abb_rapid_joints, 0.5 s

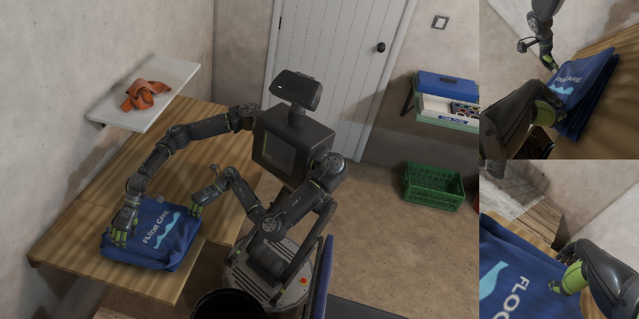R joints 72 35 -75 62 74 -40 1, 690 -206 92, 15 7 -99, 89 42 17, 45, tips 15 17 124, 21 77 125, 4 77 126, -12 77 122, -27 79 109. L joints 57 -4 -93 102 -3 -97 87, 409 -160 80, 38 -8 -92, -90 18 -39, 0, tips 15 -37 125, 22 -52 126, 3 -52 125, -13 -48 122, -28 -49 109. Torso joints 411. Base. Camera 1115 698 1327, -57 -51 -65, -71 70 7
T_ROB_R: MoveAbsJ [71.7,34.9,-74.8,62.2,73.7,-40.3,1.2], vmax, fine, tool0;
T_ROB_R: g_MoveTo 44.9;
T_ROB_R: Set_thumb [15.1,17.2,124.1];
T_ROB_R: Set_index [20.7,77.0,125.2];
T_ROB_R: Set_middle [4.1,77.1,125.5];
T_ROB_R: Set_ring [-12.3,77.4,121.6];
T_ROB_R: Set_little [-27.2,79.4,108.8];
T_ROB_L: MoveAbsJ [57.0,-4.3,-93.1,102.5,-2.9,-97.1,86.7], vmax, fine, tool0;
T_ROB_L: g_MoveTo 0.2;
T_ROB_L: Set_thumb [15.2,-36.7,124.9];
T_ROB_L: Set_index [21.6,-52.0,126.2];
T_ROB_L: Set_middle [3.2,-51.9,125.5];
T_ROB_L: Set_ring [-12.9,-47.6,121.8];
T_ROB_L: Set_little [-27.7,-49.3,109.4];
Set_torso [411.5];
Set_base [0.0,0.0,0.0];

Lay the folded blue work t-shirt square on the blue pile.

T_ROB_R: MoveAbsJ [72.6,32.5,-74.9,58.5,75.6,-42.6,-1.6], vmax, fine, tool0;
T_ROB_R: g_MoveTo 45.2;
T_ROB_R: Set_thumb [15.2,17.1,124.1];
T_ROB_R: Set_index [20.7,77.1,125.2];
T_ROB_R: Set_middle [4.1,77.2,125.5];
T_ROB_R: Set_ring [-12.3,77.6,121.6];
T_ROB_R: Set_little [-27.1,79.5,108.8];
T_ROB_L: MoveAbsJ [57.0,-4.3,-93.1,102.5,-2.9,-97.2,86.7], vmax, fine, tool0;
T_ROB_L: g_MoveTo 0.0;
T_ROB_L: Set_thumb [21.5,-82.6,97.2];
T_ROB_L: Set_index [18.6,-25.0,111.9];
T_ROB_L: Set_middle [5.0,-38.6,118.6];
T_ROB_L: Set_ring [-12.7,-47.8,122.0];
T_ROB_L: Set_little [-27.6,-49.3,109.4];
Set_base [0.2,0.1,0.0];
